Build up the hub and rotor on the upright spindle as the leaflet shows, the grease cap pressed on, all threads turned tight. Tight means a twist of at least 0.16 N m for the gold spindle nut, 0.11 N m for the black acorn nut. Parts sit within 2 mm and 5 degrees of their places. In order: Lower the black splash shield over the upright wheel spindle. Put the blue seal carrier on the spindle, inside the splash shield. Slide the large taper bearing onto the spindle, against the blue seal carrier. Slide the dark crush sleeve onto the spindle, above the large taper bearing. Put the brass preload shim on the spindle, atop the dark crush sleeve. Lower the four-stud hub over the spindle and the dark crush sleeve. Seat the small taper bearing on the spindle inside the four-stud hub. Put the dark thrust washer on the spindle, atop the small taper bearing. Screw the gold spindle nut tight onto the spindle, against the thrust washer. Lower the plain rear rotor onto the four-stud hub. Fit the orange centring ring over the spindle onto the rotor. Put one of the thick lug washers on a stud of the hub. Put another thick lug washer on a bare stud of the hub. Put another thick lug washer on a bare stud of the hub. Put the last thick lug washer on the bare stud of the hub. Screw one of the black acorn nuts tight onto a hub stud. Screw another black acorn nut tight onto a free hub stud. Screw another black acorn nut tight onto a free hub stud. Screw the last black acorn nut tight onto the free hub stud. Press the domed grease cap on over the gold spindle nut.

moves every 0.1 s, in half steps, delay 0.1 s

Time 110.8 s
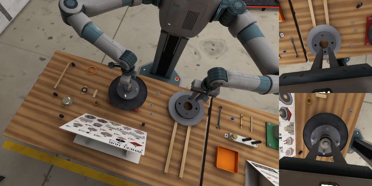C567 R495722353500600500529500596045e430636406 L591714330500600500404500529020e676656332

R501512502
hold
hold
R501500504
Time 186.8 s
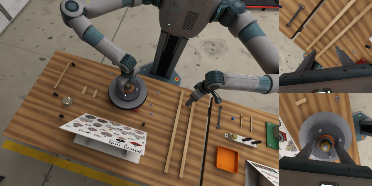C567 R494727354500600500570500571081e431636406 L591720329500600500419500441080e676651332

R520406496
R551408480
R586430466e561454431
R615458452
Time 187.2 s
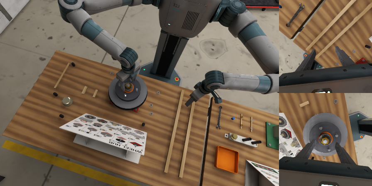C567 R498713352501600500571500571081e434629403 L591720330500600500419500441080e676651332

R630490446501500502460
R636516444500500500460
R629546448500500500473
R614576455e600548409
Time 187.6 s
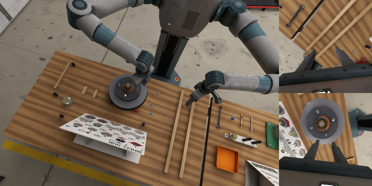C567 R515711344500600500571500571041e445627390 L591720329500600500419500441080e676651332

R592604466e582562427
R569626473
R547634484
R529634491
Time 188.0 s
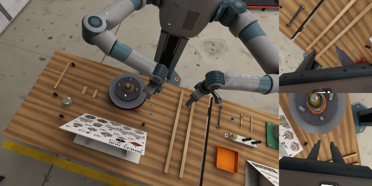C567 R532728337500600501571500571039e462639376 L591720329500600500419500441080e676651332

R515618495
R506600500
R502570501
R499542502
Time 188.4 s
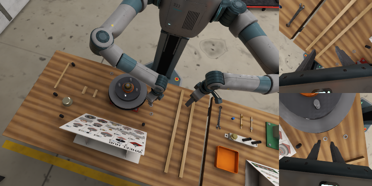C567 R535746336500600501571499571039e465650373 L591720329500600500419500441080e676651332

R499518502
hold
hold
hold
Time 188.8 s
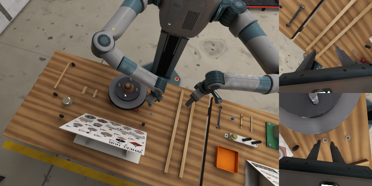C567 R535750336500600500571500571039e465652373 L591720329500600500419500441080e676651332

R499520502
R499540502
R499552502
R498548501e510528497
R498540501
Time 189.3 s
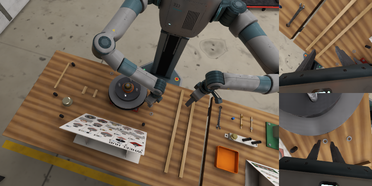C567 R535756336500600500571500571039e466656373 L591720329500600500419500441080e676651332

R499530502
R501520504
hold
hold
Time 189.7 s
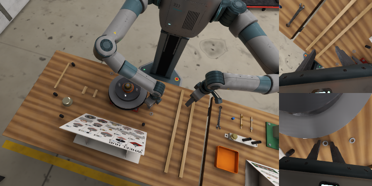C567 R535760336500600500571500571039e467658373 L591720329500600500419500441080e676651332

hold
hold
R499498502498500501461
hold
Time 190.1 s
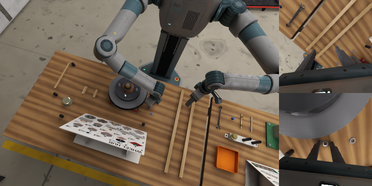C567 R535761336500600500571500571034e467658373 L591720329500600500419500441080e676651332

hold
R499498502500500500500
R499482502
R499456502
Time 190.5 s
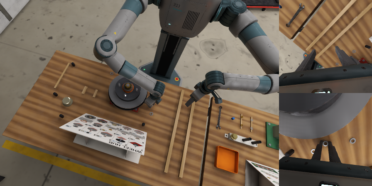C567 R535761336500600500571500571022e467658373 L591720329500600500419500441080e676651332

R499420502500496500500
R499390502500492500500
R495368504500486500500
R490358507502484499500
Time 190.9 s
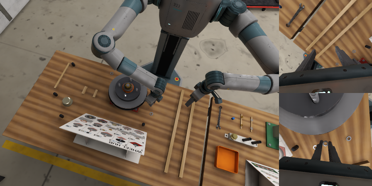C567 R535746336500600499568501573022e464649374 L591720329500600500419500441080e676651332

R479356513502482499500e471408521
R467358521502482499500
R443378532500480500500
R418408546500480500500
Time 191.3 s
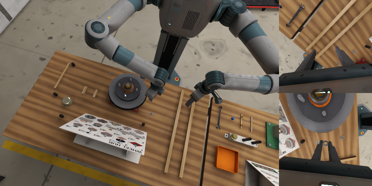C567 R531727337500600500562500579022e460638376 L591720329500600500419500441080e676651332

R400446556502482499500
R392478558502482499500
R403502552502482501500
R423518542501484502500e442508555
